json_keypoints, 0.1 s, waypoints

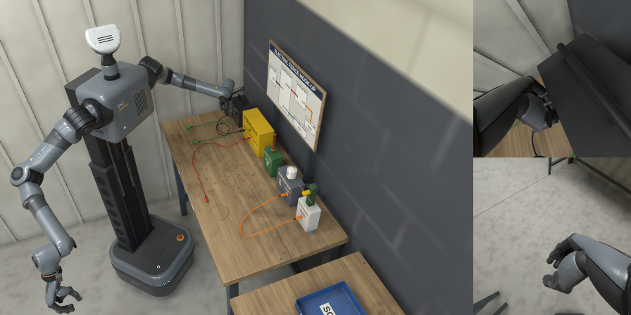R 308 -679 963, 47 33 -82, -30 -81 -50, 23, tips 17 27 123, 25 66 125, 6 67 124, -13 40 67. L 243 642 925, 29 -18 -94, 75 -57 34, 7, tips 14 -35 123, 24 -57 124, 6 -59 124, -14 -43 56. Base. Camera 1122 -970 2246, -34 65 -68, 89 45 -1
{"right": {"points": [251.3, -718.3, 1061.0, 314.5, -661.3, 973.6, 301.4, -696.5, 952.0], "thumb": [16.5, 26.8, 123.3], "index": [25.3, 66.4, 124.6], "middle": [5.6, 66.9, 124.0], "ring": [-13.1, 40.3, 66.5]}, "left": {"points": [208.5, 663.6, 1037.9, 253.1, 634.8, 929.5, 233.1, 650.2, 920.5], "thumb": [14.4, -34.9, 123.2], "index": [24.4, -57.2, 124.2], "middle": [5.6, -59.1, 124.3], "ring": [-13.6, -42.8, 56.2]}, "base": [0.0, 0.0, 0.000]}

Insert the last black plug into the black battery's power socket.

{"right": {"points": [253.0, -717.5, 1061.0, 316.2, -660.3, 973.6, 302.9, -696.0, 951.7], "thumb": [16.5, 25.9, 123.3], "index": [25.7, 65.7, 124.6], "middle": [5.6, 66.8, 124.0], "ring": [-13.4, 40.8, 66.2]}, "left": {"points": [214.0, 665.9, 1038.7, 256.4, 638.6, 929.4, 241.5, 650.1, 922.6], "thumb": [24.9, -77.7, 98.3], "index": [22.5, -34.7, 112.5], "middle": [5.6, -37.1, 111.4], "ring": [-13.4, -42.8, 56.1]}, "base": [0.1, 0.0, -0.001]}
